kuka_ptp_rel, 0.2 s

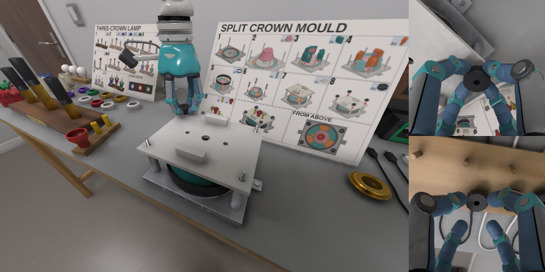R joints 42 121 -116 86 -30 37 -99, 55 -749 56, -1 0 -100, -84 -54 1, 35, tips 0 -24 123, 24 0 123, 0 24 123, -24 0 123. L joints 105 27 -109 87 -68 58 135, 457 48 104, -1 -1 -100, 42 91 -1, 22, tips 0 18 123, 18 0 123, 0 -17 123, -18 0 123. Torso joints 495. Base. Head 0 38. Camera 162 0 250, 78 0 -62, 0 -100 0

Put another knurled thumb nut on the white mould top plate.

R: PTP_REL {A1 0.17, A2 -1.26, A3 -1.01, A4 -0.62, A5 1.21, A6 -0.82, A7 -0.76}
R: GRIP(35.4)
L: PTP_REL {A1 -0.02, A2 -0.06, A3 0.02, A4 -0.09, A5 0.02, A6 0.04, A7 -0.03}
L: GRIP(6.8)
